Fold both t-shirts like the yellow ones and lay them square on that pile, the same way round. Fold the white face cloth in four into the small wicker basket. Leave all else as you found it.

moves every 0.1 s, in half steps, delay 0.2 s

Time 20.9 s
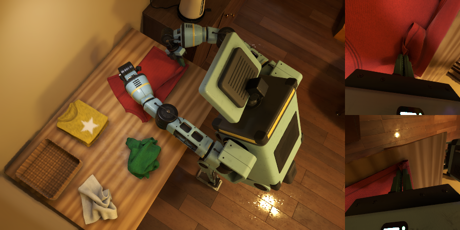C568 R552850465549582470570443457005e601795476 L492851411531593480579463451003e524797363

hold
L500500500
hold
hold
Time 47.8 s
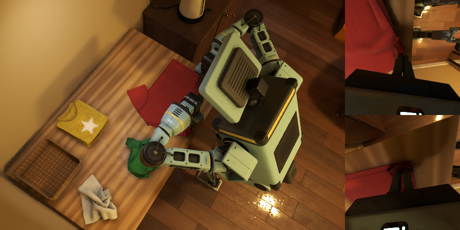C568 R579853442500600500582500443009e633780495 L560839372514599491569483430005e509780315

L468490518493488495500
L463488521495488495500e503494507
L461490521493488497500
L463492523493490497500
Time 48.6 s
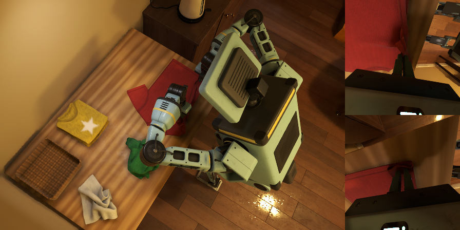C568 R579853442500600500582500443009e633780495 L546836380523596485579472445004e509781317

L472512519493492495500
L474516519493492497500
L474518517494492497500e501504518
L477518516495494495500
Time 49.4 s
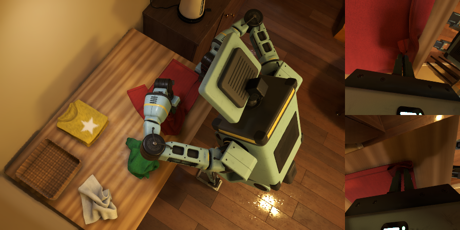C568 R579853442500600500582500443009e633780495 L536841388531593479581462455004e509785324

hold
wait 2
L494502509499512496500
L488504518498524491500
L488506522496530491500
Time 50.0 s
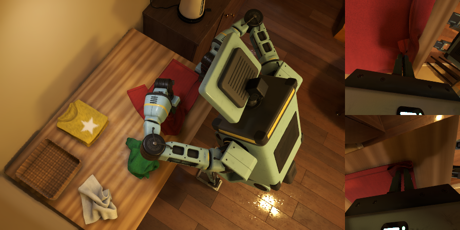C568 R579853442500600500582500443009e633780495 L536841388531593479581463455004e509785324

L486506520496530491500
L486506518496530491500
L489508516496530491500
L491510517495526493500e511504541
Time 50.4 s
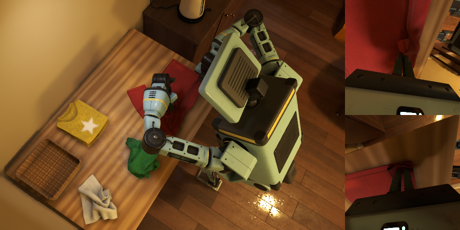C568 R579853442500600500582500443009e633780495 L533842392532590470568456441004e510788333

L489510514495520495500e512490535
L490510512494516497500e512486533
L490512512494516497500e513494539
L491514513493518497500e515498539
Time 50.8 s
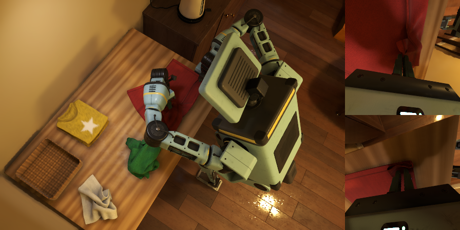C568 R579853442500600500582500443009e633780495 L531844395530587461553450431004e512788341

L492514511493518497500e517490540
L492514509493518497500e518488536
L492514509495516495500e518488536
L495510505496510497500
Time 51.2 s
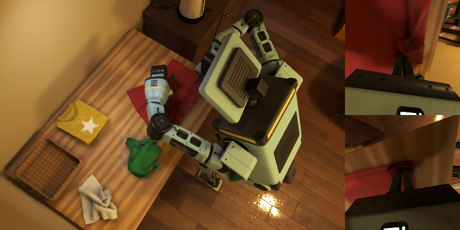C568 R579853442500600500582500443009e633780495 L529847398527584453543445428004e516787349

hold
hold
hold
hold
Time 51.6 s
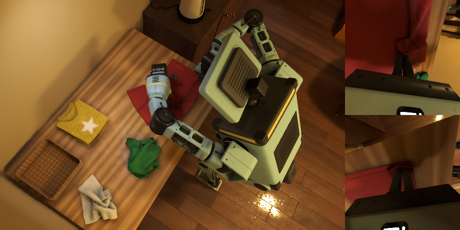C568 R579853442500600500582500443009e633780495 L528848399525582448536442426004e518785354

hold
L494500499498496500500
L491502496496494497500
L489504494496492497500
L489504494496492497500
L489504494496492497500
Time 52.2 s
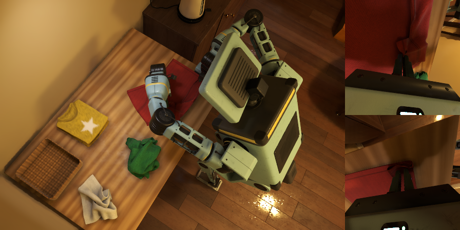C568 R579853442500600500582500443009e633780495 L527849398527581448537441428004e518786354

L489504494496494497505
L493500497498496500500
L498496502498498500510
L497494504
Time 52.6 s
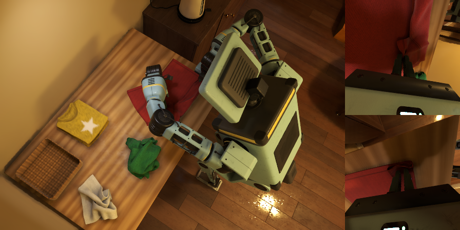C568 R579853442500600500582500443009e633780495 L524849397531579447540439432009e518788353

L498496502500500500509
hold
L500498500
hold
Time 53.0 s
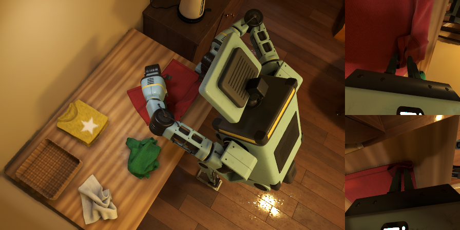C568 R579853442500600500582500443009e633780495 L524849397532579447540438433028e518788353

R500500500 L500498502
R500484500 L499490506e505488505
R500468500 L496480509e510476512
R500456500 L491468517e515472517
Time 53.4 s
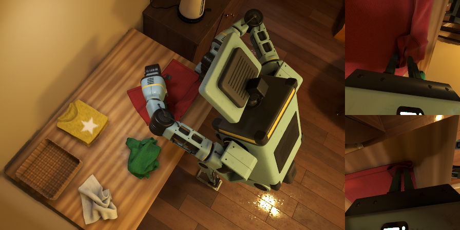C568 R579852442500600500582500443009e633780495 L523848397532579447540438432028e518787353

R500454500500500500505 L488460522e517478528
R495466503 L483460523
R488480510500498500509 L481464523502500502504
R476490518 L476474520509496508500
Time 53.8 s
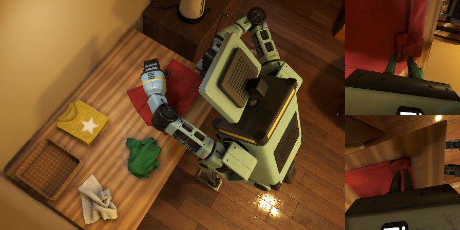C568 R579843442500600500582500443014e635776495 L521841401532579447540438432028e521782357

R467492524500498500505e491492494 L470482519516492513500
R456494530 L464486518520492514500
R444494538500500500504 L462488517522492514500
R436496547 L458490516521490516500
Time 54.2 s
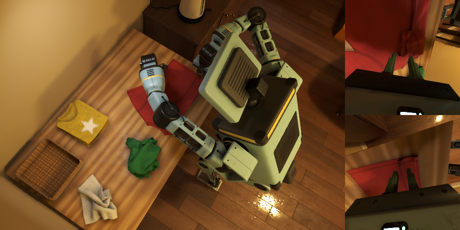C568 R573841447500600500583500444023e634775494 L516835406528585455547447429032e522780359

R431494550 L454490516519490516503
R437496543500498500500 L459492513516494513500
R448500537502498500504 L466496508512496510496
R455500534e476500487 L472496507511496508500
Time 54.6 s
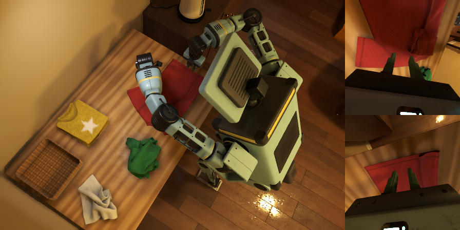C568 R560840457500600500583499444027e629776493 L507833409521593470556463426035e521776355

R455498532e476500487 L472496507511496508500e500488490
R451498533e472502485 L470498507511496508500
R448500537500500502504 L467500504511494508500
R448500539 L467500504511494506500
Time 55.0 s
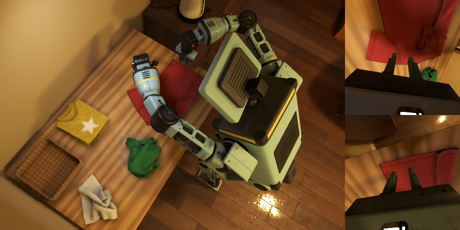C568 R550839464501600500584500445031e623777490 L500832411516596479561473425031e520775352

R450500535 L471500505511496506500
R470500521502498500500 L483500503
L494500501502500502500
hold
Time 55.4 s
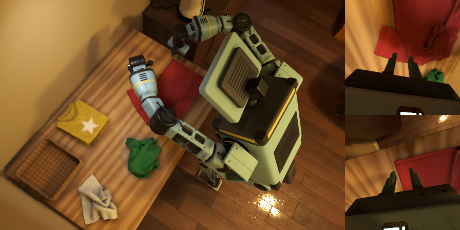C568 R539840472500600500584499445035e616779486 L494832412512598487564482426031e519775350

hold
R498502502498500500500 L486510511502506502504
R495504503498500498500 L471522523504512503500
R495506503498500498500 L468528529504514503500
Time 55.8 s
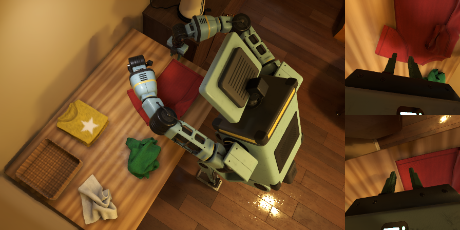C568 R539839472500600500584500446035e615779486 L493832412511599487564483425031e519775350

R495508503498500498503 L468526527506514503500
R496510501499500496500 L471524523506516503504
R496512501499500496496 L474526519506516503504
R498514502496500497500 L478528518506514503500
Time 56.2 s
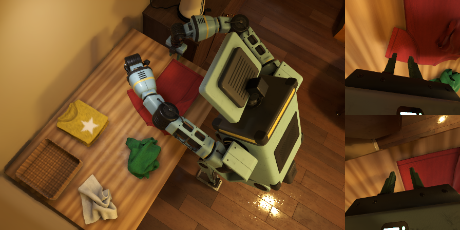C568 R538841473502600499584498446038e613780485 L486837418508599489556487418035e522781358

R500514502496500497496 L481528517506514503500
R500514502498500498500 L488526512503514505500
R500516500498500498500 L493524507503514505500
R500522498 L495528503504510503503
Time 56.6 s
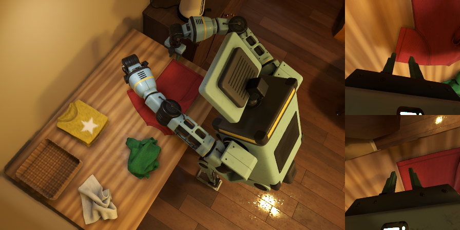C568 R537844473505600497584494446034e612782484 L482843422505600492547491412035e525787365

R498526500500500498500 L498532500
R500530500 L500532500500500500495
R500532500 L500530500
R500528500 L502526502
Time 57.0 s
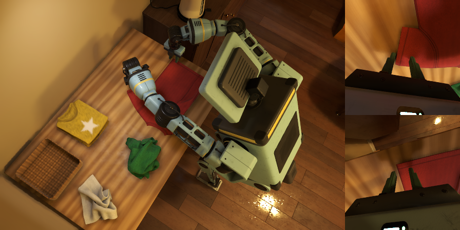C568 R537849473506600496584493446034e611785484 L481850422503600494542493409038e525790364

R500520502 L500518502
R500510500 L500512500
hold
hold
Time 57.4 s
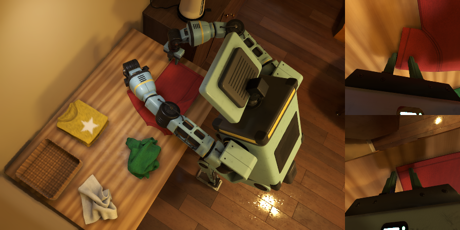C568 R537853473506600496584493446034e610788484 L481853423503600494542493409032e525793364

R502504500500500500495 L500508498498500500495
R502504498500500500490 L501506496498500500490
R504504499 L503506494498500500490
R505504497500500498493 L503504493500500500494
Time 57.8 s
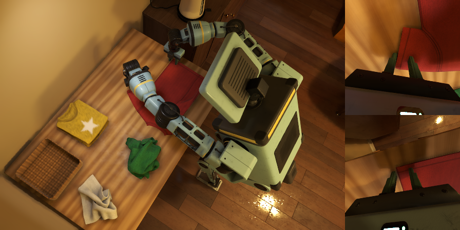C568 R537854473505600497584494446026e610788484 L481853423502600494542494409024e524793364

R505504497
R503504496500500500496 L501504496498500498496
R502504498 L503504496e500494498
R502504498498500500496e504494501 L503504496500500500496
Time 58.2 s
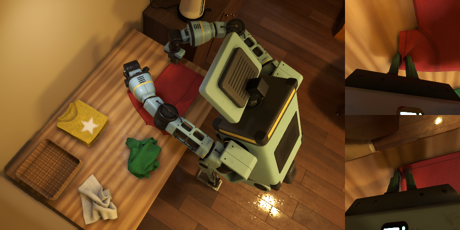C568 R538854473506600497584493446014e611788484 L482853421503600494542494409013e523792362

R505504497e502492500 L501504494
R502504498500500500497e506500503 L501506496500500500497
R505504497e504500503 L501504496
Re506502503 L501504496
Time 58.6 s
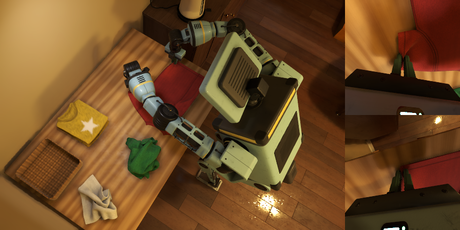C568 R539853472506600496584493446006e611787484 L482853421503600494542493409005e522790361

R504504499 L501506494
R505504497
R504504499 L501504496
R502504500
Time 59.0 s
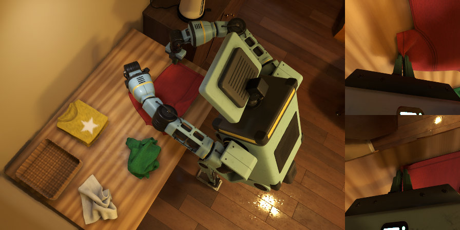C568 R540853472506600496584493446005e612787485 L482853420503600494542493409004e521789359

hold
L500504500
R502498500502500502500 L502494498500496502500
R502492498503500505500 L505484497501492504500
R504486499503500505500 L507474495505492505500
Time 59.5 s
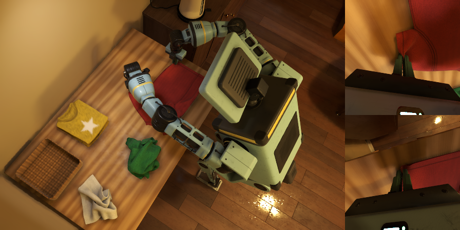C568 R540853472506600496584493445005e612787485 L482853420503600494542493409004e521789358

R505484497503500505500 L509470494505490505500
R505484497505500507500 L512468492505488507500
R505484495504500509500 L514466490504488509500
R507482495504500509500 L516462489506486509500
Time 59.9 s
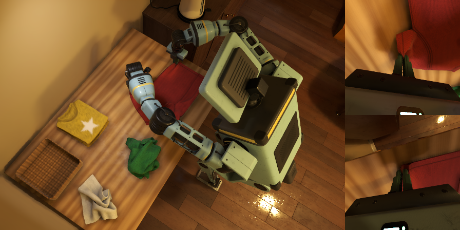C568 R541851471503600498584497445005e615785487 L484849419500600497548497412004e518784353

R509480494506500509500 L521460488506484509500
R509480494506500509500 L523460484506484509500e499450461
R512482492506500509500 L528460481506484509500e501450462
R514482492506500509500 L535460478508482512500
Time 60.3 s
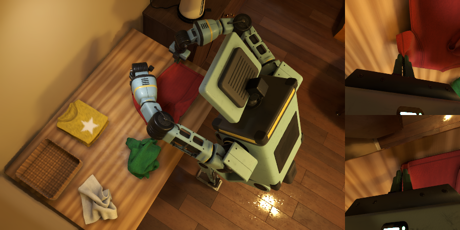C568 R542847470496600503584505445005e619782489 L488841416493600500557504418004e516776345

R516482491506500511500 L537464477508480512500
R518484489508500512500 L540466473508480512500
R519488487508500512500e525480509 L544470472508480512500e498480455
R519488487508500514500 L548474471508480512500e496490456
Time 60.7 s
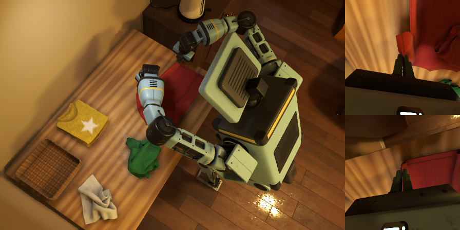C568 R545843468488599508583514446005e624779491 L495832412484599505567514427004e516765335

R521490488508500512500 L549480469508478512500e495496460
R523494488508500512500 L551486469510478514500e498494467
R521498486508500512500 L553494469510478514500e495504473
R521502486508500512500 L553500469508478512500e494510480
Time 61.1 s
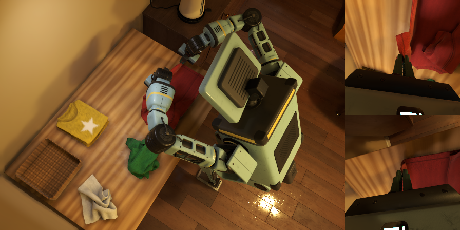C568 R549841466479597514581526447005e629776493 L505827405474596508575525439004e516762326

R521504486508500514500 L551506469508478512500e492516488
R520506490508500514500 L548512471508480512500e495510495
R518508489508500512500 L546518470508480512500
R518512489506500509500 L542522473508480512500
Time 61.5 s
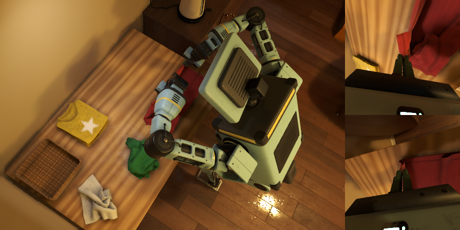C568 R554841462469593520578537449005e633775494 L516826398463592509581537454004e514763321

R516514491506500511500 L539526475508480512500
R514514492508500512500 L537530479508482512500
R514514490506500509500 L532530482506482509500
R512516492506500509500 L528532483506482509500
